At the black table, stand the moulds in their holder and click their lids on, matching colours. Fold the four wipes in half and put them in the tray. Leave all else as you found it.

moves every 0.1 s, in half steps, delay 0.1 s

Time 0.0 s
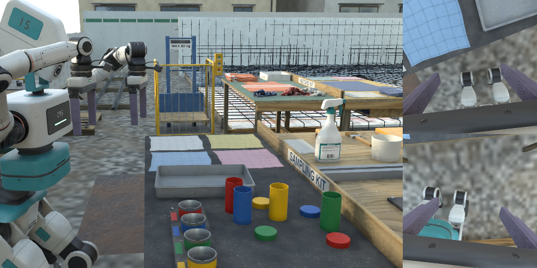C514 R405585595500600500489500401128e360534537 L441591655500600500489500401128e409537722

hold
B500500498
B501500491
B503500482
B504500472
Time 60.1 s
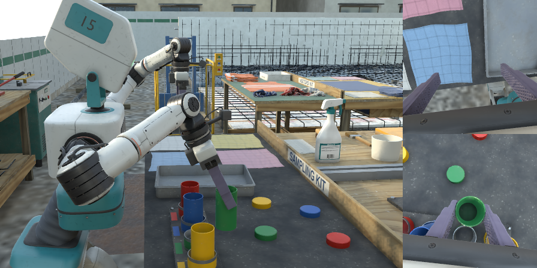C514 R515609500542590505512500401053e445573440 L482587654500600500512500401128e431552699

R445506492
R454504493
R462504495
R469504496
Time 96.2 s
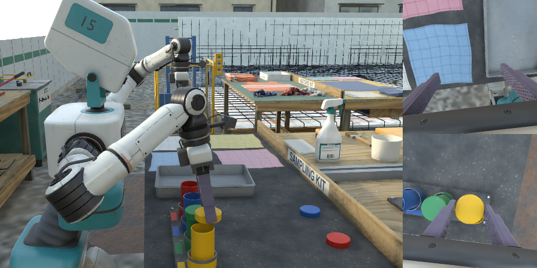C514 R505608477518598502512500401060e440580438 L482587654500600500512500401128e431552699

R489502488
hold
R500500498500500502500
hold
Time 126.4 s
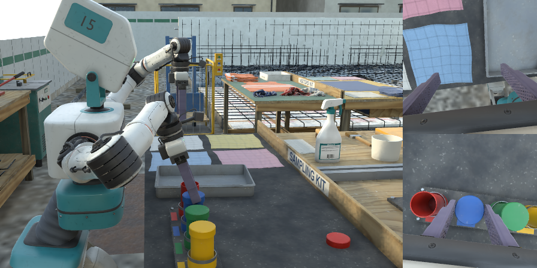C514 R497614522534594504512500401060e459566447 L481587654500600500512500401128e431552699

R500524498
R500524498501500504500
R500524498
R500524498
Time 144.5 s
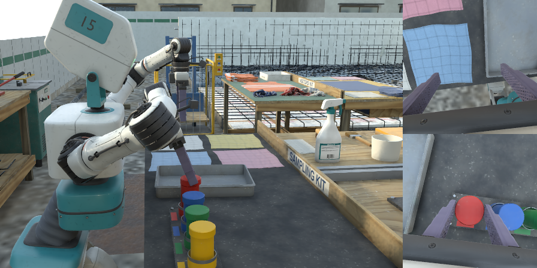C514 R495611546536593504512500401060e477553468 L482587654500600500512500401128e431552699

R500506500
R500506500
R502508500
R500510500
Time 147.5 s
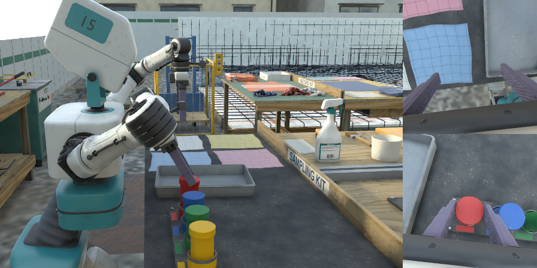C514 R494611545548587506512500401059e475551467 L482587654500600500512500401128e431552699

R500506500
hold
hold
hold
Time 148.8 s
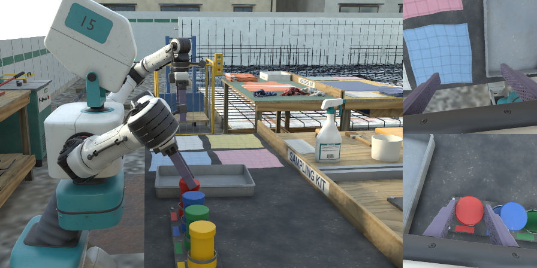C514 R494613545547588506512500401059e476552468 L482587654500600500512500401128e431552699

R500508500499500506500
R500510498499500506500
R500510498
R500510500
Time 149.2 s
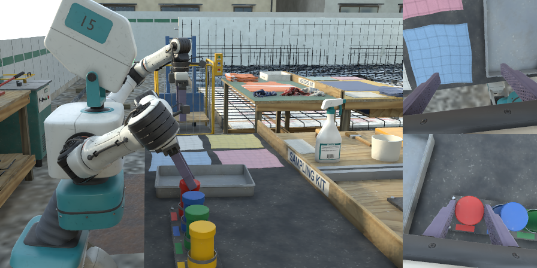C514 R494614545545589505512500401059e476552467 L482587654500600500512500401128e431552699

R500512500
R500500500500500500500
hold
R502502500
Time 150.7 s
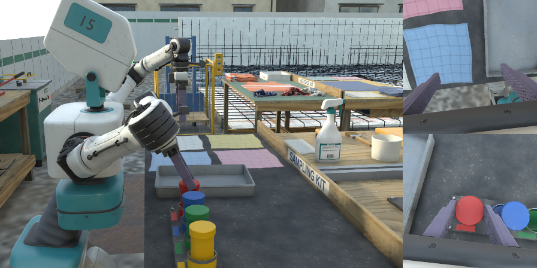C514 R494615546545589506512500401059e477553468 L481587654500600500512500401128e431552699

hold
hold
R502524498
hold
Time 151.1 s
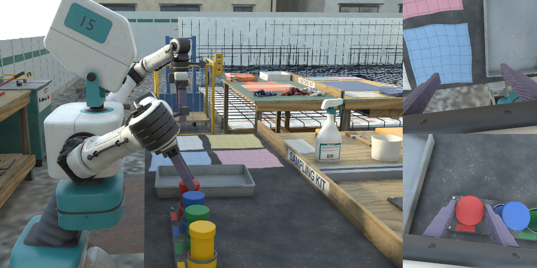C514 R494615546545589505512500401059e477553468 L481587654500600500512500401128e431552699

R502526498
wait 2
R502508498498500502500
R502514498499498504500
R502512498
R500506498
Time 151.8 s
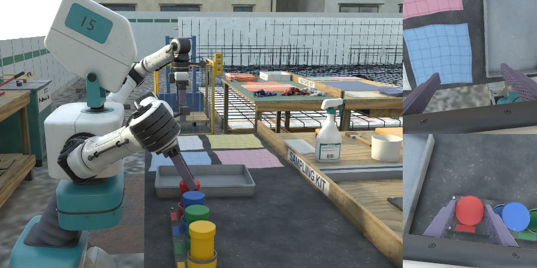C514 R494615546545589506512500401059e477553467 L481587654500600500512500401128e431552699

R500502498
R500498498499500504500
R498492498
R500488500
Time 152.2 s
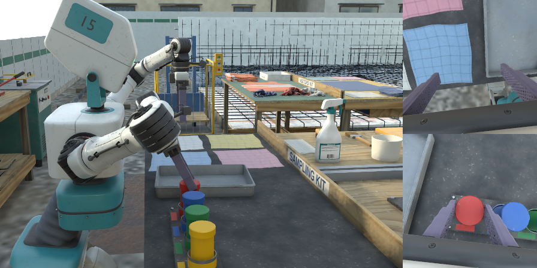C514 R494614545543590506512500401059e477553467 L482587654500600500512500401128e431552699

R500488500
R500490500
R498490500
R498488500498500502500
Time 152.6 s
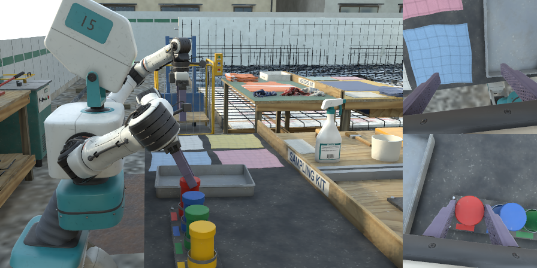C514 R494612545543590505512500401059e476552467 L482587654500600500512500401128e431552699

hold
hold
hold
R498502498
R498506498
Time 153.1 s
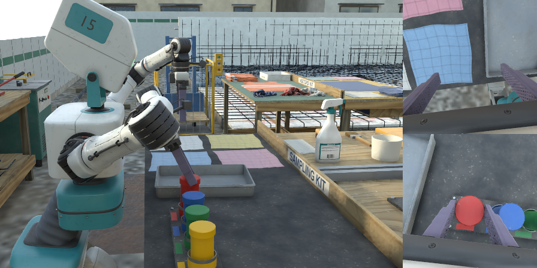C514 R494611546543590505512500401059e476552468 L482587654500600500512500401128e431552699

R500510498
R500512498
R500510498
R498508500
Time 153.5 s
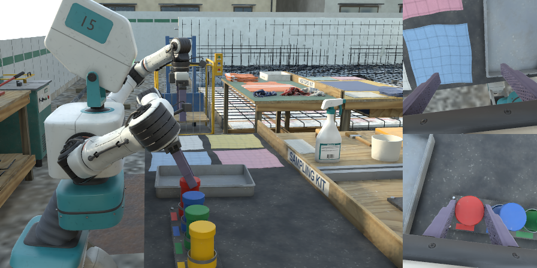C514 R494613545543590505512500401059e476553467 L482587654500600500512500401128e431552699

R498510500
R498510500
R500510498
R500510498
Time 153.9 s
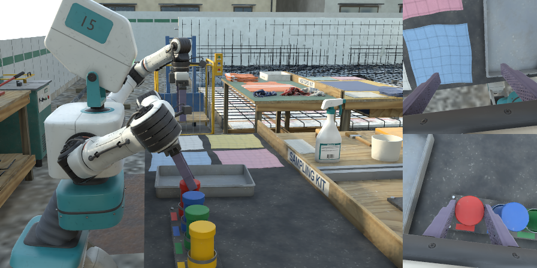C514 R494615545543590505512500401059e477554468 L482587654500600500512500401128e431552699

R500500500500500500500
R500500500
hold
hold
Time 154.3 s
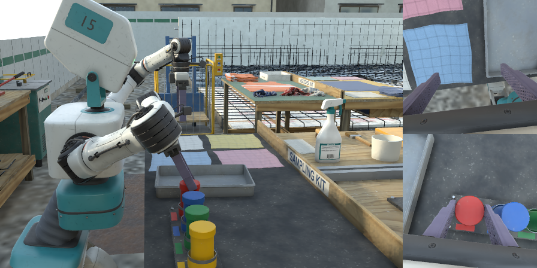C514 R494615545543590505512500401059e477554468 L482587654500600500512500401128e431552699

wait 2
R500500500498500500515
hold
R500500498
hold
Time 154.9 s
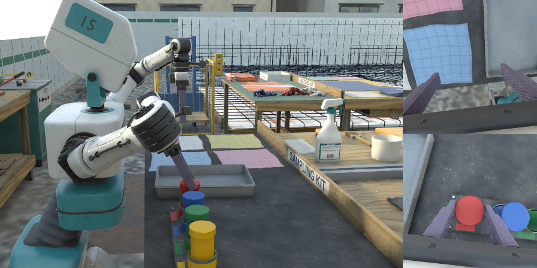C514 R494615546543590505512499401059e477553468 L482587654500600500512500401128e431552699

hold
hold
hold
hold
R498488500 L500500498500496500500
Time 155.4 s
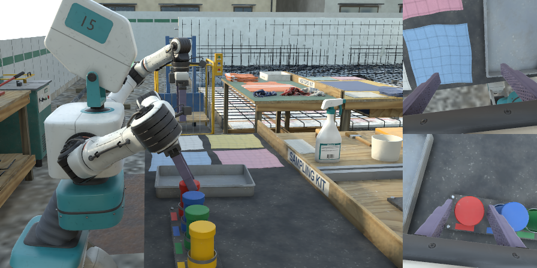C514 R494615545543590504512499401074e477554468 L482587654500600500512500401128e431552699

R498474500 L499502496498492500496
R498466500 L499504494498490500500
R498464500500502502500 L498504492498488502492
R498466500501506504500 L500504490498484502500
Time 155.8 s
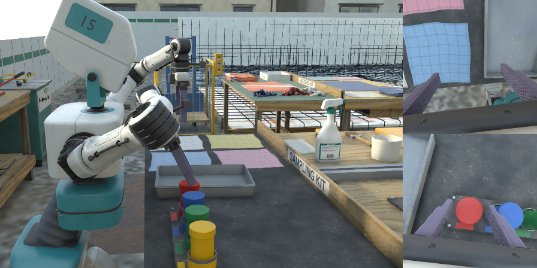C514 R494608545542590504512499401074e476551468 L481588653499600499519499402127e431552699

R496470503502512508497 L500506490498480502489
R496474509500518512500 L500506490498480502500
R497474515501520514500 L500506488496478503496
R495478517501522516500 L500506488496478501500
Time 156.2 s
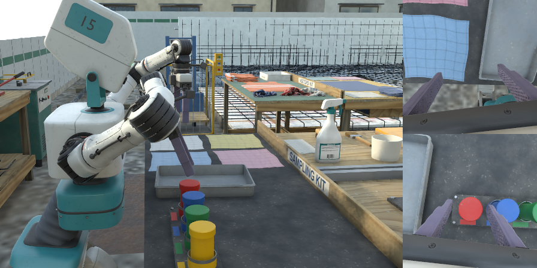C514 R493602547535594500500500400071e477547472 L481589651498600497534498406112e431551699

R496484519501522516500 L498506488496478501495
R496492521503522514500e506482529 L498506488496476503500
R496498521504524509497 L499508486498476502496
R496498519505524507500 L499506486498478502500e497492496
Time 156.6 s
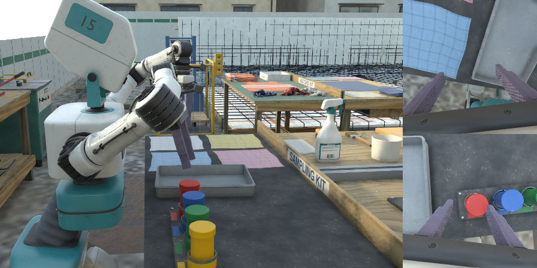C514 R492600551525597497483501402068e478544479 L481591648497600495550497414103e432551699

R496500519508524509500 L500506488496478503496
R496500519507524507500 L500506488496478501500
R496502519507524507497 L499508486496478501495
R496500519507524507500 L500506488496476503500
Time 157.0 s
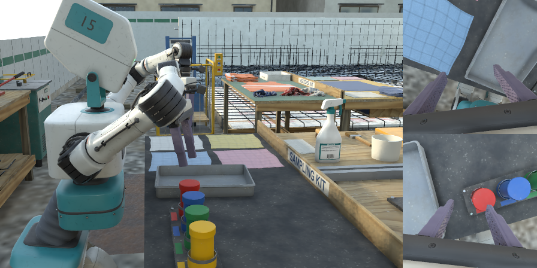C514 R491600556519598498464505407065e480543482 L481592645497600492564496423094e431550698

R496502519507524507500 L500506488496476503496
R498502521507524507500 L500506488498478502500
R498500521507526507497 L500506488498478502496
R496500521507526507500 L499506486496478503500
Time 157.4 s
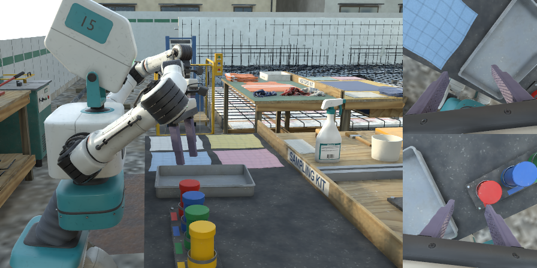C514 R490600560514599500447507415062e481542485 L481593643497599490577496436086e431550698

R496500521507524507500 L499508486496478501495e494496499
R496500521507524507500 L500508488496476501500e494494499
R496500521507524507497 L500506488496476503496
R496500521507524507500 L500506488496478503500
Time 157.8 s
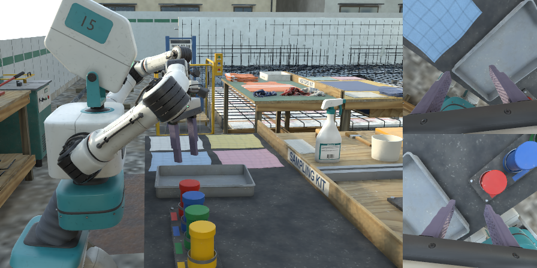C514 R489600565509600503432508427059e481541488 L481595640497599487587496451077e430549698

R496500521507524507500e498492509 L500506488498478502495
R496500521507524507500e496492509 L500506488498478502500
R496500521507524507497 L500506488496476501496
R496500521507526507500 L500506488496476501500
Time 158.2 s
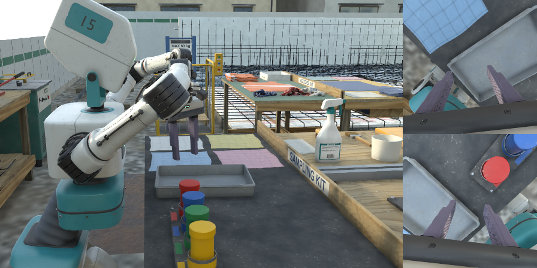C514 R488600569504600507419508441056e481540490 L481596637498599485594496467068e430549698

R496498523507526507500 L500506488496478503496
R496500523507524507500 L499506486496478503500
R496500523507524507497 L499506486498476502495
R496500523507524507500 L500506488498478502500
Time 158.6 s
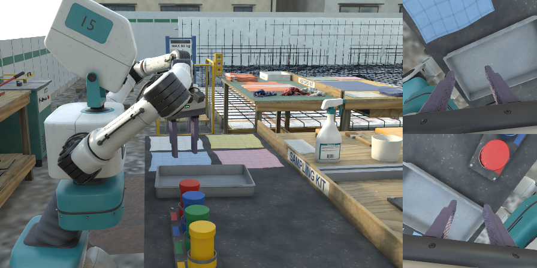C514 R488600574501599512409506458053e481540491 L481598634499598482599498484059e430549698

R498500521507524507500 L502506487496478503497e494494499
R498500521507524507500 L502506489496478501500
R496500519505522507500 L500506490498480500497
R498500519505518505500 L500504490498484500500
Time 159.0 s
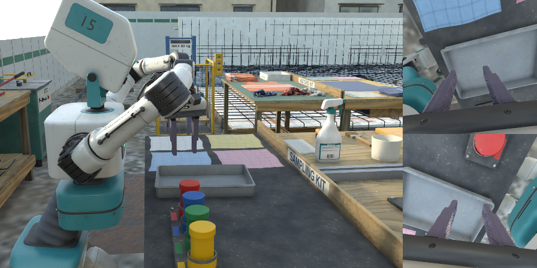C514 R487600579498599517403502475053e481539493 L481599632501598481600499500053e429548698

R499500516505516503497 L500504492498486502500
R498498513505514503500 L499504494498488502500
R498498511503510504500 L499504494498490500497
R500500508502508502500 L501502496498492500500
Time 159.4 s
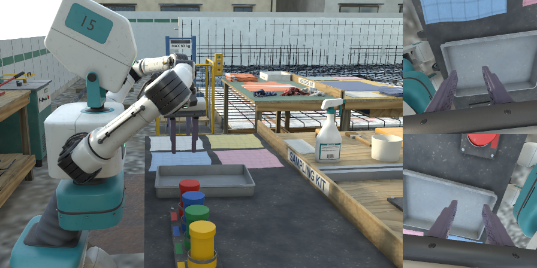C514 R487600582497598520401500486053e481539494 L481600630502598479600500509050e429548698

R499500506502506502500 L502500498500494500500
hold
R500500500
hold
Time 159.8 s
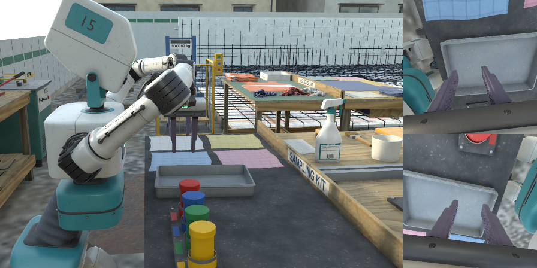C514 R487600583497598521401500488050e481539494 L481600630503598480599500512050e429548697

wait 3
R500496500e496490501 L500496500
R500482500e496476501 L500484500e498480500
R500466500e498464500 L500466500e498464500
R500456500e500458500 L500456500e500458500
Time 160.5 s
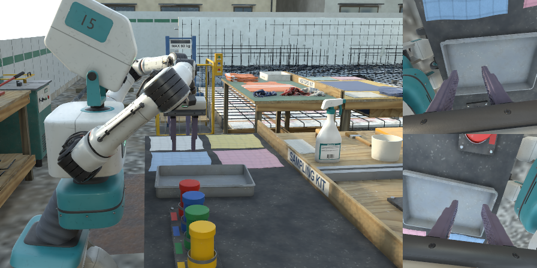C514 R487597583497598521401500488050e481534494 L481597630503598479599500512050e428544697

R500454500e500456500 L500454500e500456500
R500460500e500458500 L500460500e500458500
R500474500e500470500 L500474500e500470500
Le500488502
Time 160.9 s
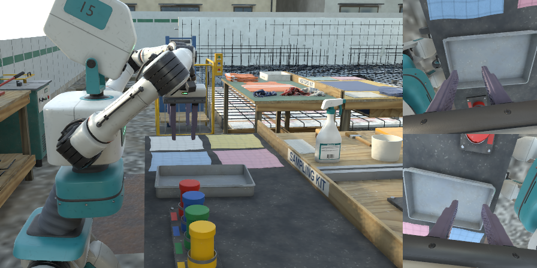C514 R487588583497598521401500488050e481526494 L481588630503598480599500512050e429535697

hold
hold
hold
hold
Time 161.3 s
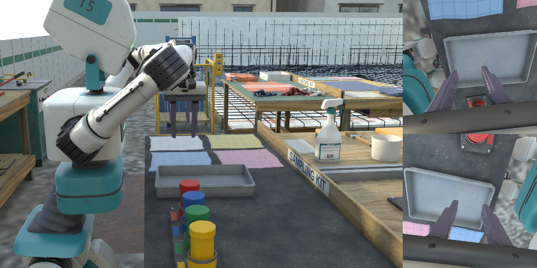C514 R487587583497598521401500488050e481525494 L481587630503598480599500512050e429535698

B498500502
R500500500 B491500512
B480500527
B469499543
L494498501 B459498555
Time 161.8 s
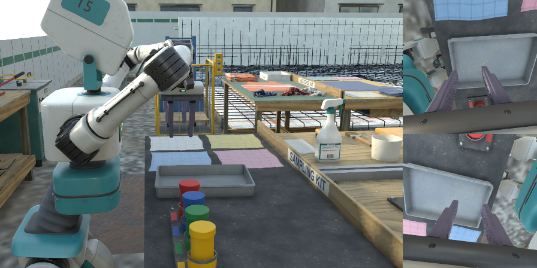C514 R481587586496598521401499483050e479525498 L472588633503598480598500517050e412535698

L496498501 B452497564
R498498500 B449497568
B449497569
B452497566
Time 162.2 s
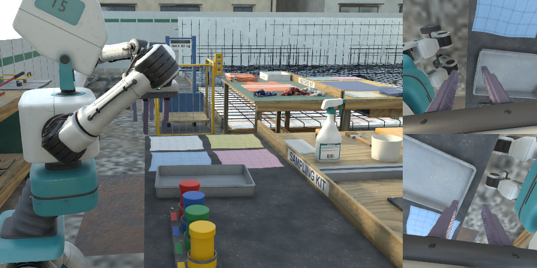C514 R455587597492598520407500464050e471525511 L438587641508598481593500536050e365535692

B457497559
B465498548
R502502500 B475499534
B487500518
